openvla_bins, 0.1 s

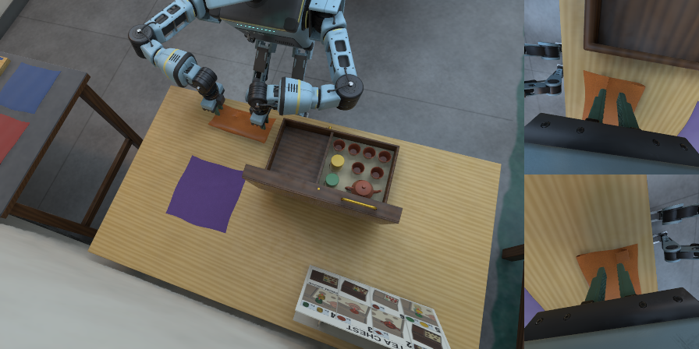R -184 -273 1389, 12 34 93, 38 -89 27, 21. L 10 -206 1337, 11 34 93, -38 88 -27, 21. Base. Camera 1222, -11 -35 -93

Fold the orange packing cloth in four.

128 129 131 128 128 128 48 128 129 131 128 129 128 48 128 128 128
